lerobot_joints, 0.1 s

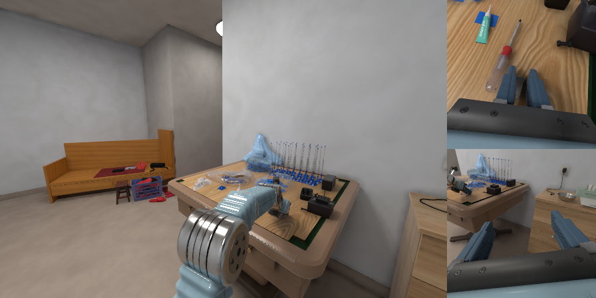R joints -18 -55 -11 134 20 27 116, 316 -256 170, 90 44 -7, 44 -86 26, 94. L joints -34 22 -50 85 2 26 174, 676 351 25, 75 13 -65, 16 -99 -1, 21. Torso joints 240. Camera 37 66 420, 69 70 -18, 71 -70 0
{"right_j1.pos": -18.4, "right_j2.pos": -55.2, "right_j3.pos": -11.5, "right_j4.pos": 133.5, "right_j5.pos": 20.4, "right_j6.pos": 26.9, "right_j7.pos": 116.0, "right_grip.pos": 100, "left_j1.pos": -34.1, "left_j2.pos": 21.7, "left_j3.pos": -50.0, "left_j4.pos": 85.0, "left_j5.pos": 1.6, "left_j6.pos": 26.3, "left_j7.pos": 173.5, "left_grip.pos": 23, "t1.pos": 239.7}

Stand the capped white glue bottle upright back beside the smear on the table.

{"right_j1.pos": -18.4, "right_j2.pos": -55.2, "right_j3.pos": -11.5, "right_j4.pos": 133.5, "right_j5.pos": 20.4, "right_j6.pos": 26.9, "right_j7.pos": 116.0, "right_grip.pos": 100, "left_j1.pos": -35.4, "left_j2.pos": 22.5, "left_j3.pos": -51.9, "left_j4.pos": 85.5, "left_j5.pos": 2.8, "left_j6.pos": 25.7, "left_j7.pos": 173.6, "left_grip.pos": 23, "t1.pos": 239.8}
